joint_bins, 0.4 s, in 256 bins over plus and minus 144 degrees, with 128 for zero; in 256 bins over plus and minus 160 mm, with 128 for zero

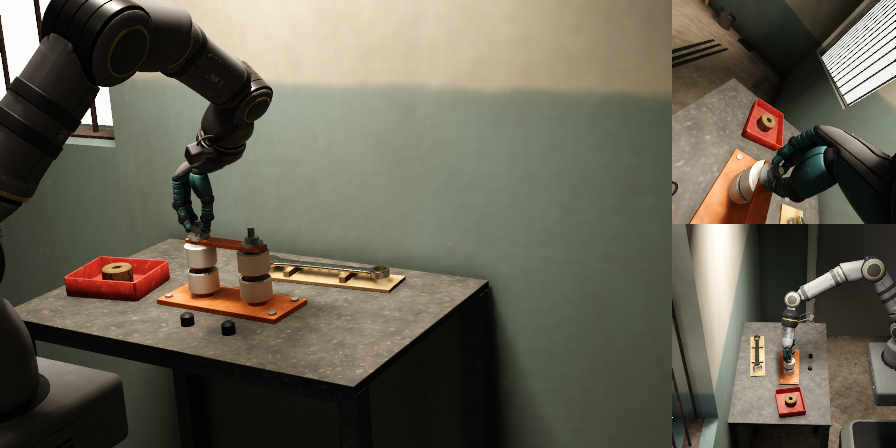R joints 43 35 47 94 13 53 -86, 505 47 911, 0 -1 -100, 26 96 -1, 11, tips 10 27 104, 20 51 105, 5 50 105. Torso joints 492. Base. Camera -609 -860 1319, 82 50 -28, 51 -86 -6

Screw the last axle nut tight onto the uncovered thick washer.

115 113 116 142 128 106 165 0 129 129 128 128 128 128 128 127 128 128 128 128 128
